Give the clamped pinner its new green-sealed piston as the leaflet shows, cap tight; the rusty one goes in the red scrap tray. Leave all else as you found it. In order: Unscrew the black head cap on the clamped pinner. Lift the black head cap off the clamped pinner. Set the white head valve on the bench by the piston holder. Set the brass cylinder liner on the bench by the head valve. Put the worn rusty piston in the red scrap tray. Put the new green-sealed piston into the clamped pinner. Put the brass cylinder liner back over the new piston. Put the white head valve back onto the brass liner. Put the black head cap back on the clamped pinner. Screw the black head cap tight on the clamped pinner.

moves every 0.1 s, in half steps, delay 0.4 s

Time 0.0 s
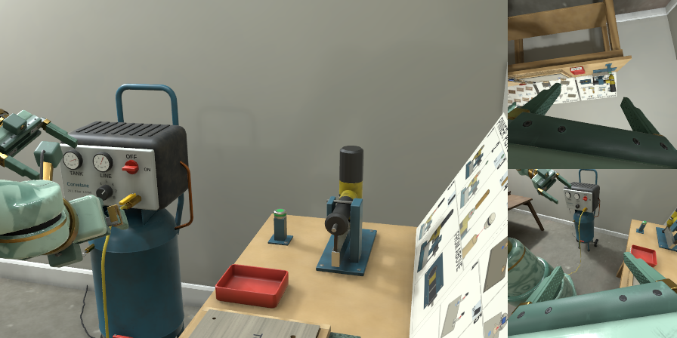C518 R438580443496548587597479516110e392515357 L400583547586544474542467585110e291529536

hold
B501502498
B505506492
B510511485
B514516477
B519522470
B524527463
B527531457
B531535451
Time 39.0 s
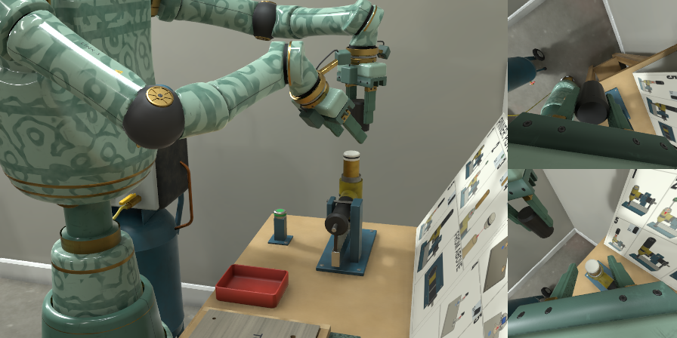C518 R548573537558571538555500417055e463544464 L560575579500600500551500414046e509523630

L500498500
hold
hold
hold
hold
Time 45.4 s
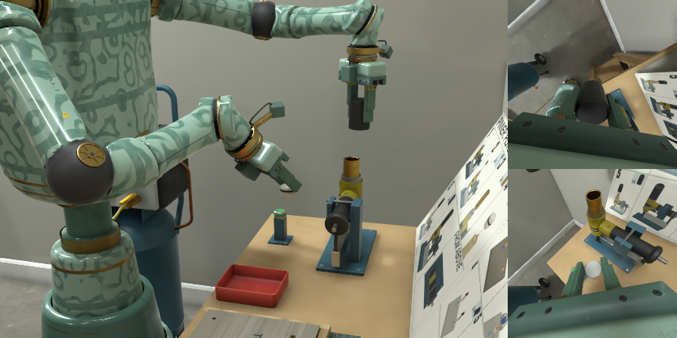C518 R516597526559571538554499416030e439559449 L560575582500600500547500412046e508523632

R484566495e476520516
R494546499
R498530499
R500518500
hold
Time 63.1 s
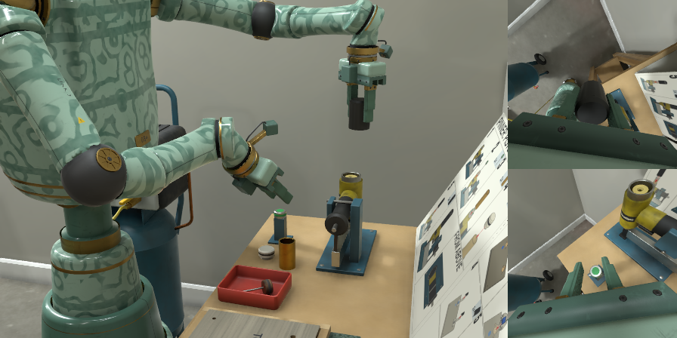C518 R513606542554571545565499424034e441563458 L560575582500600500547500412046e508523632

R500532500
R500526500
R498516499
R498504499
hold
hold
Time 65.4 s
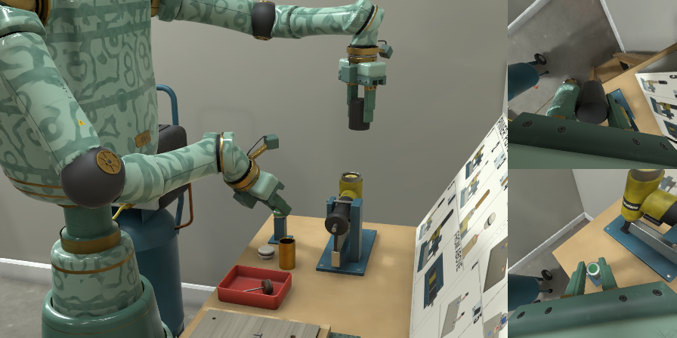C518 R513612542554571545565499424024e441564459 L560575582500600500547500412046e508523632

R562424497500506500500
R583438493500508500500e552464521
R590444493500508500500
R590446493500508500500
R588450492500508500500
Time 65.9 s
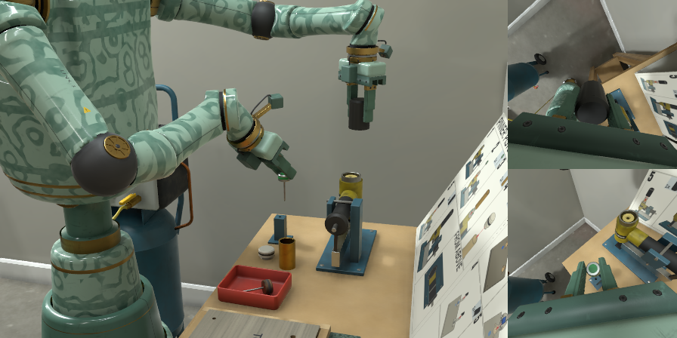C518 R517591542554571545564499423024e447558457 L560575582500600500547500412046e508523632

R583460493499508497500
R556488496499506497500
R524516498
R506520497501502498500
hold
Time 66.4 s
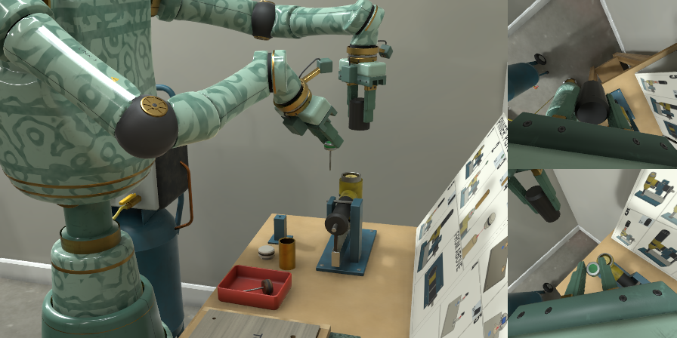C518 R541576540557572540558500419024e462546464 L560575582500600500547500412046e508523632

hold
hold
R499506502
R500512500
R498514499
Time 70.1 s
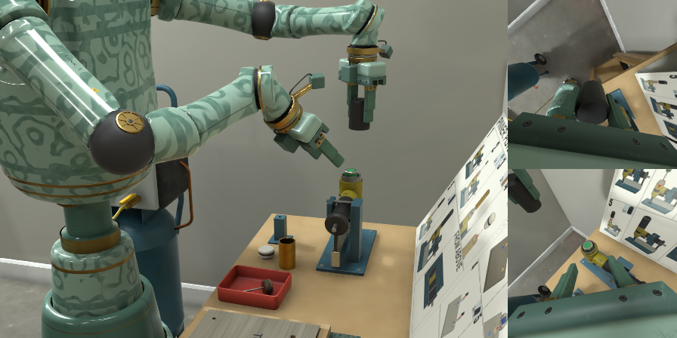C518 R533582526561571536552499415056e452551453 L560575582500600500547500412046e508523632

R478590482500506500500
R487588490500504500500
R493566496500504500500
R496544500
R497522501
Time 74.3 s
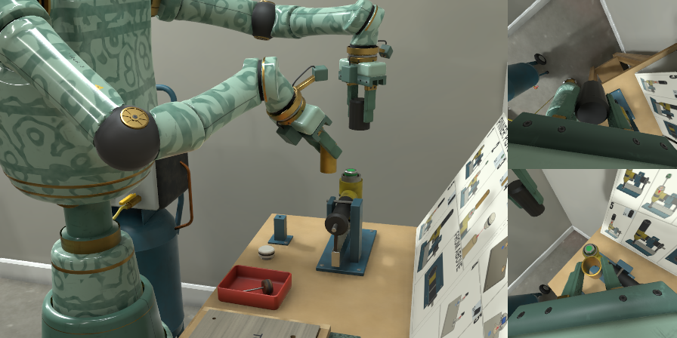C518 R539578531559572537553500415031e457548458 L560575582500600500547500412046e508523632

R498508499500500500500
hold
R500498500
hold
hold
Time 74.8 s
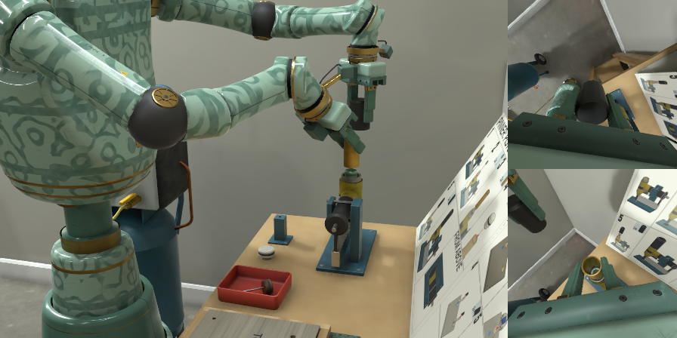C518 R549580539559571539556499417031e464545469 L560575582500600500547500412046e508523632

R498506499
R498512499
R497516501
R497518501
R500518500
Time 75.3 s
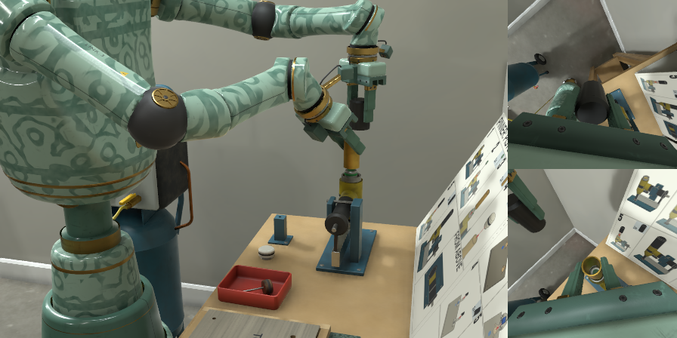C518 R549581539559571538556499417031e464545469 L560575582500600500547500412046e508523632

R500514500
R498510499
hold
hold
hold
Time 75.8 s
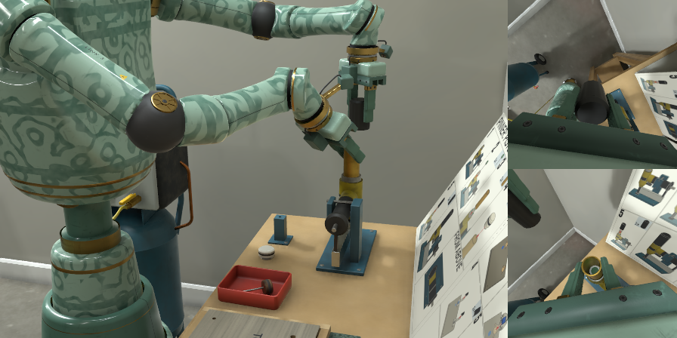C518 R549585539559571539556499417031e463547469 L560575582500600500547500412046e508523632

R498506499
R500514500
R499516502
R497512501
R497506501
hold
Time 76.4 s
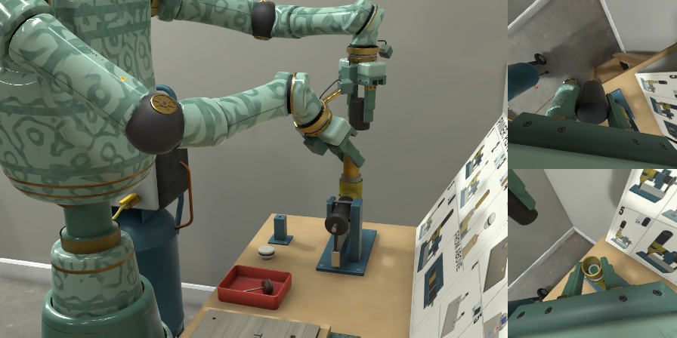C518 R549588539559571538556499417031e463548470 L560575582500600500547500412046e508523632

hold
R500502500500500500525
hold
hold
hold
hold
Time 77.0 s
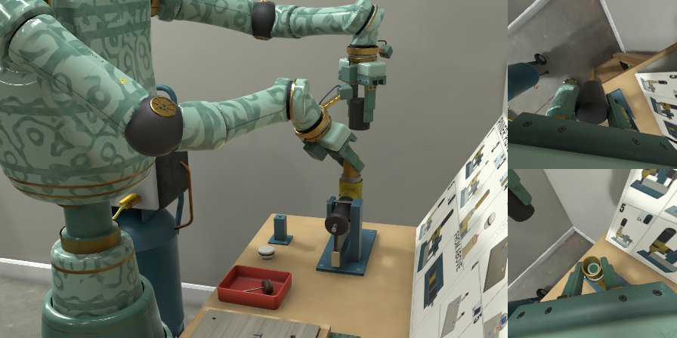C518 R549590539559571538556499417031e462548470 L560575582500600500547500412046e508523632

hold
R500466500
R496438500e507486488
R471438490
R447456480
R427490471
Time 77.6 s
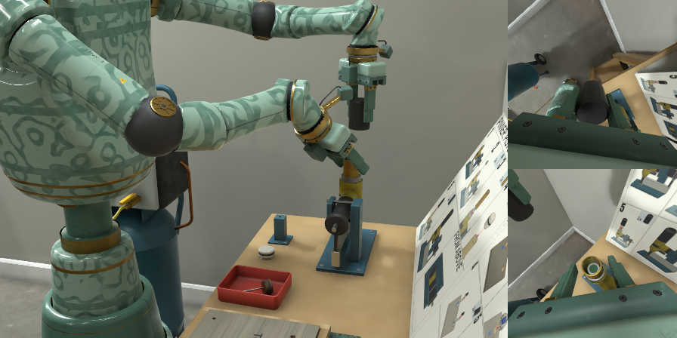C518 R549589539559571538556499417056e462549470 L560575582500600500547500412046e508523632

R415522467
R413540467
R414550468502502501500
R422564471e427538466
R432576474499500502500e430538477
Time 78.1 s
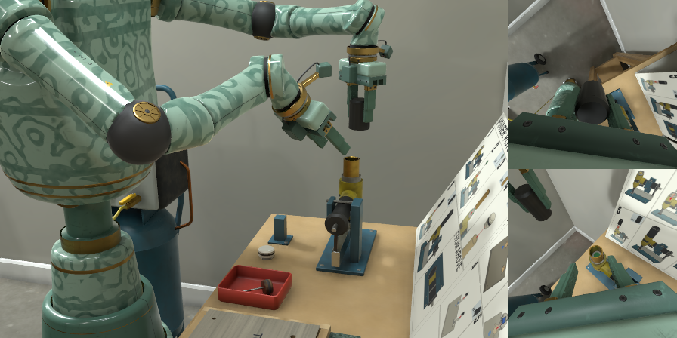C518 R537579534559571538555499417056e459548460 L560575582500600500547500412046e508523632

R440582479
R446586482500500500500
R453586482
R458584485
R474566489
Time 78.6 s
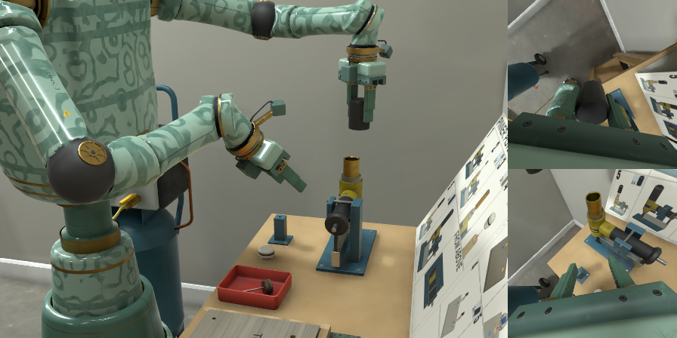C518 R516596526559571538555499416056e440558449 L560575582500600500547500412046e508523632

R489544496
R496522500
R497508501
hold
R500498500
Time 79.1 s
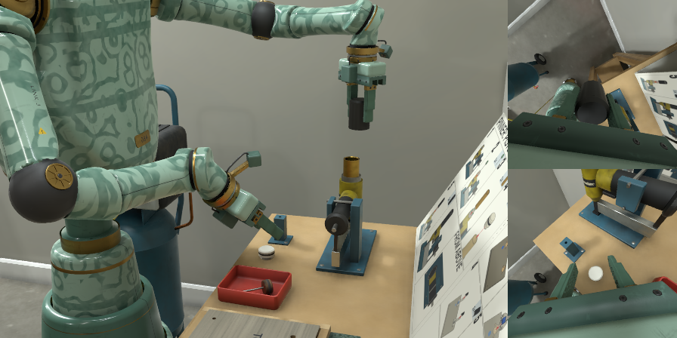C518 R506617522559571538555499416056e427564447 L560575582500600500547500412046e508523632

hold
hold
R500512500
R500524500
R500528500
R498526499
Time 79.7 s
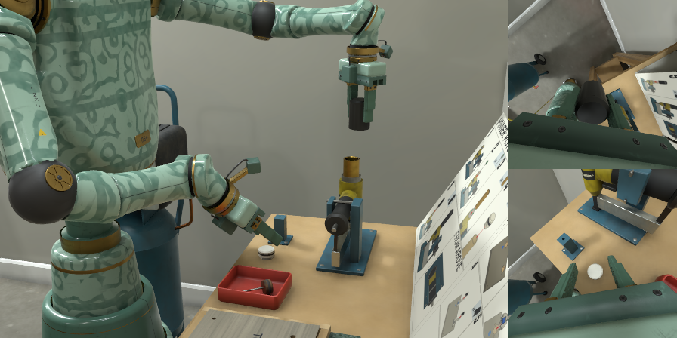C518 R505619522559571538555499416056e426565448 L560575582500600500547500412046e508523632

hold
R497504501
hold
hold
R500498500500502500460
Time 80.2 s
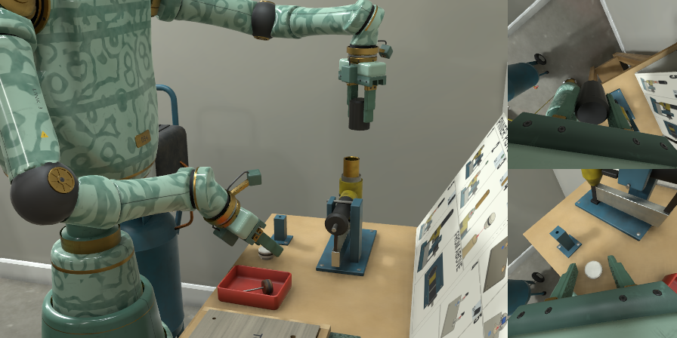C518 R505625522559571538555499416056e426566450 L560575582500600500547500412046e508523632

R500498500500502500460
R500500500500500500460
R498500499500500500490
R498500499500500500490
R500500500500500500490
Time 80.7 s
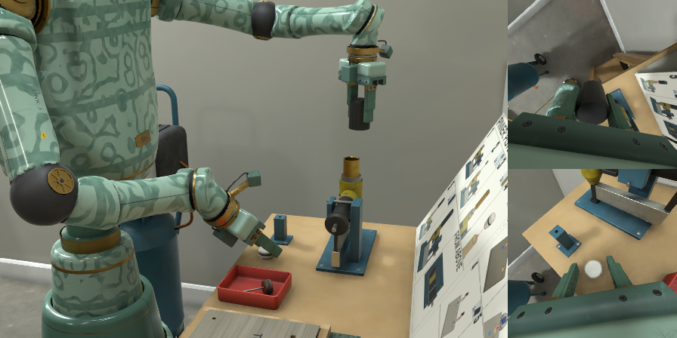C518 R505625522559571538554499416035e426566450 L560575582500600500547500412046e508523632

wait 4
R500476500
R502448501e503490488
R509424505e513486486
R518408508e528480488
R534406513e546476497
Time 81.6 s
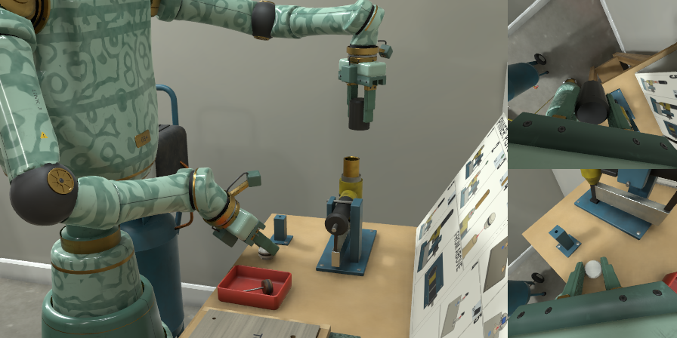C518 R505625522559571538554499416030e426566450 L560575582500600500547500412046e508523632

R549410519500498500500e559474507
R554412522e565472515
R558416524e567470521
R566424525e569468529
R574434527
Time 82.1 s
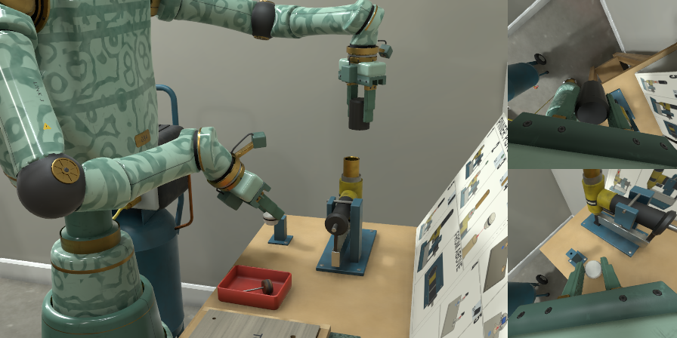C518 R510605524559571537554499416030e431562447 L560575582500600500547500412046e508523632

R581446531
R585454533500498500500
R586462534
R581472531
R553498520
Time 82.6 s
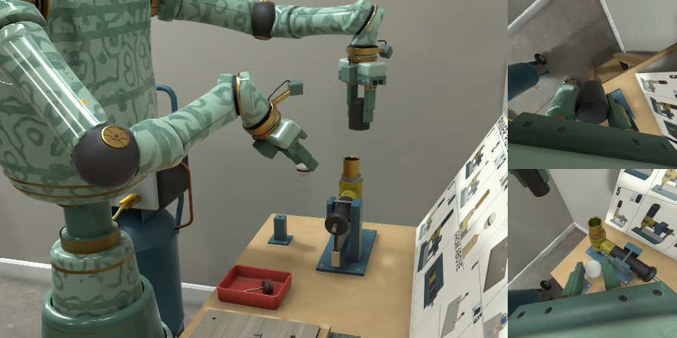C518 R528583531559571538555500416030e450553454 L560575582500600500547500412046e508523632

R521522508
R504520500
R498508499
hold
hold
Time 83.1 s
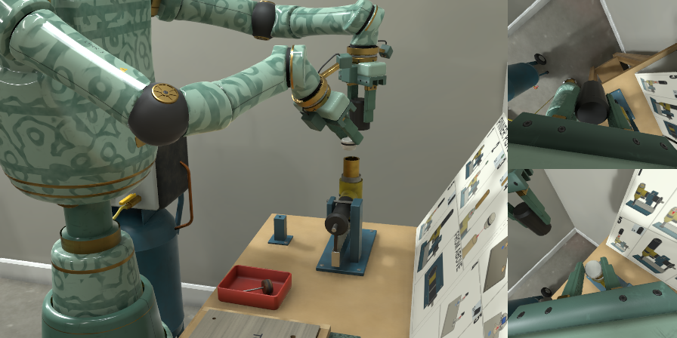C518 R549576539558572538555500417030e465543468 L561575582500600500547500412046e508523632

hold
hold
R500506500
R500514500
R498516499
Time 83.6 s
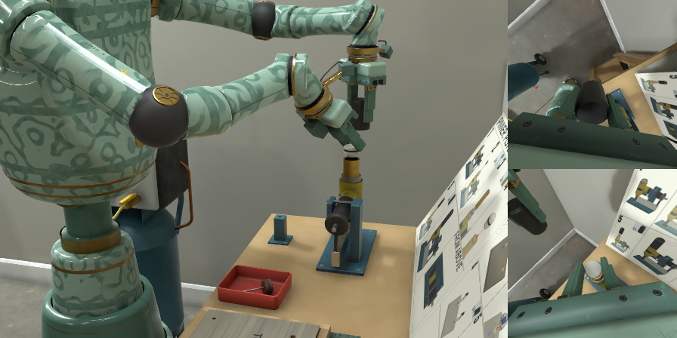C518 R549579539559571538555499417030e465545469 L560575582500600500547500412046e508523632

R498514499
R498508499
hold
hold
R500502500500500500526
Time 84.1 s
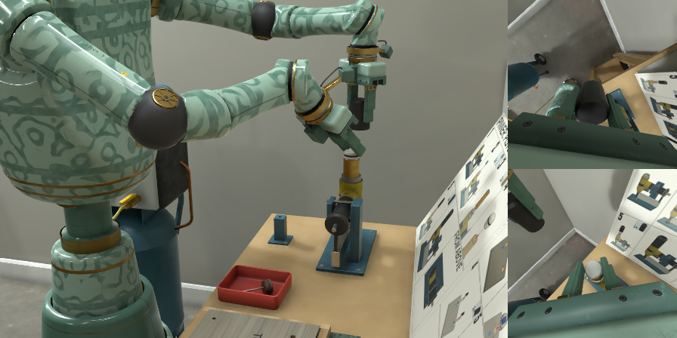C518 R550582539558571538555500417030e464545469 L560575582500600500547500412046e508523632

hold
hold
hold
hold
hold
R498486499
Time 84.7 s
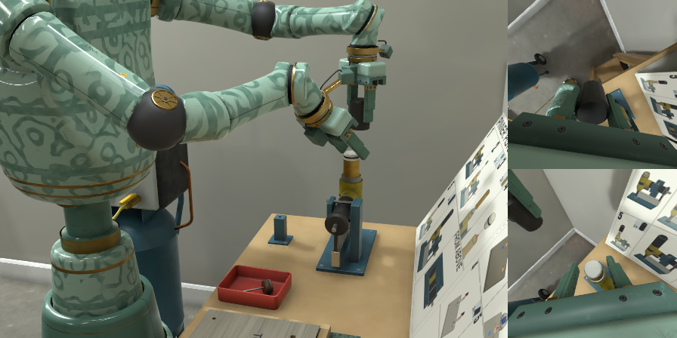C518 R550583539559571538555499417056e464546469 L560575582500600500547500412046e508523632

R497470498 L498498496
R486448485e499490478 L494496483500492500500
R467434469499500502500 L489494463500482500500
R447448448498500503500 L484490444501474498500
R433468433498500503500 L480490431501470498500
R425478426498500503500 L479490425500468500500
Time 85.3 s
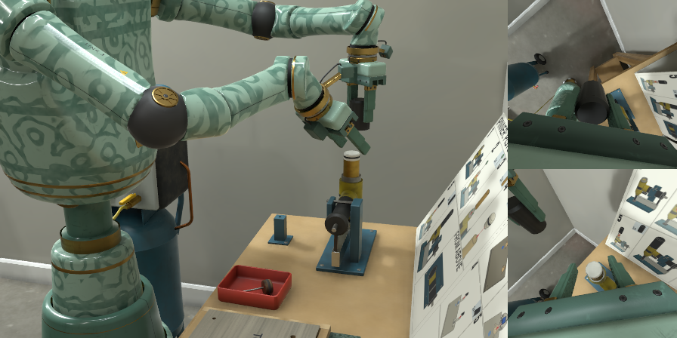C518 R549578539559571538555499417056e464545468 L560575581500600500548500412046e508523632

R425480426497498505500 L480488423498466499500
R425482426497498505500 L479488425498466499500
R425480426497500505500e441486426 L479488425500466500500
R426480429497500505500 L479488425500466500500
R428482432497500505500 L481492426498466499500
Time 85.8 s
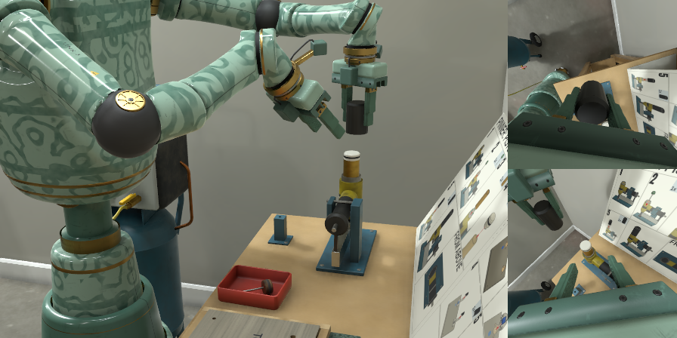C518 R533567522557573537555499417056e457543450 L556573564500600500570500428046e511522623

R445488447 L483510434498470499500
R463492464498498503500 L485530447500476500500
R482496483 L491552472500486500500
L497566494
R499500502 L499558502
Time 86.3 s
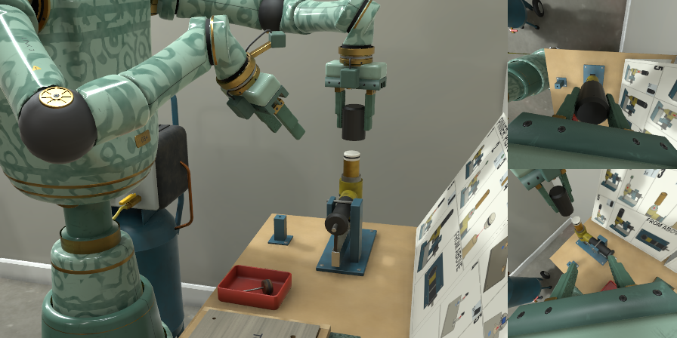C518 R513561503555576535555499416056e440538430 L550571543500600500589500455046e515518608

L499542502
L499520502
L498506499
hold
L499498502
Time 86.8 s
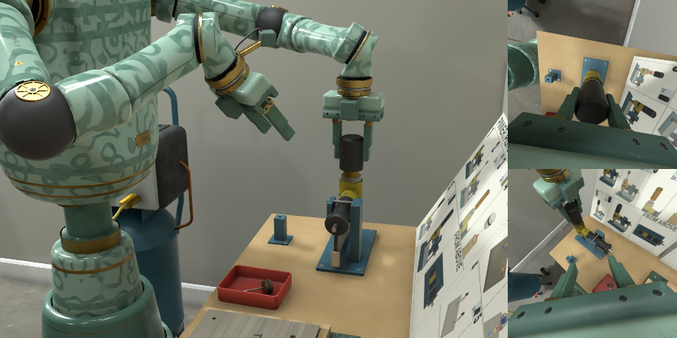C518 R510561500554577535556499417056e435535426 L549585538500600500593500463046e513525601

L499498502
L499502502
L499506502
L500508500
L498508499
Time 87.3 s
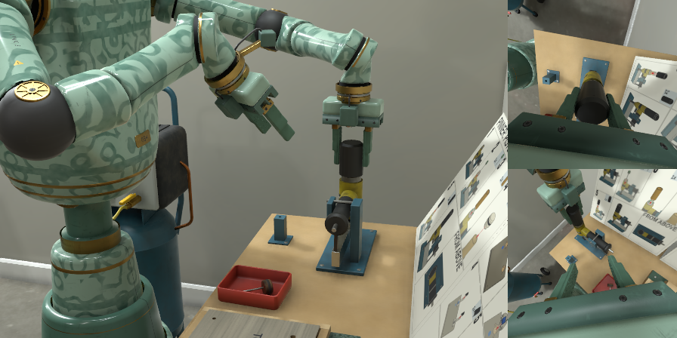C518 R510561500554577535556499417056e435535426 L549587538500600500593500463046e513527601

hold
hold
L498502499500546500500
L498504499500590500500
L497504501500606500500
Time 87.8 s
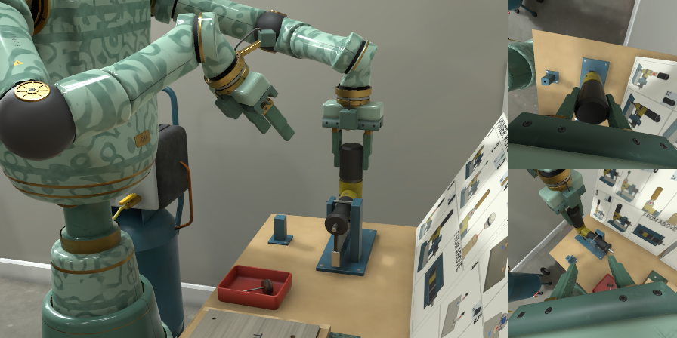C518 R510561500554577535556499417056e435535426 L549589538500600500593500463046e512527600

L497504501500608500500
L497504501499608502500
R497498501 L496504500499608502500
L495502501499608502500
L495502501499608502500
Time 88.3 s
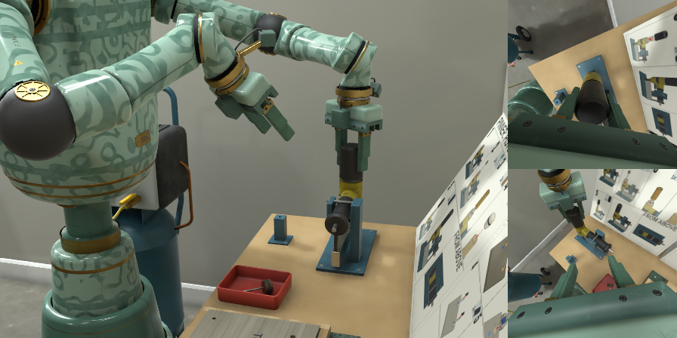C518 R510561500554577535556499417056e435535426 L549589537501600500552500415046e512529600

L494502503499608502500
L494504503501608503500
L494504503501608503500
L495502504501608503500
L495502504501608503500
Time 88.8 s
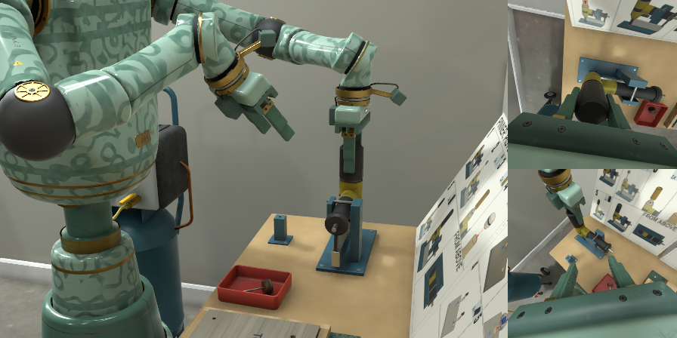C518 R510561500554577535556499417056e435535426 L549589537501600500454500411046e511531600

L495502504501608503500
L495502504501608503500
L497502505501606503500
L497502505502608501500
L497502505502608501500
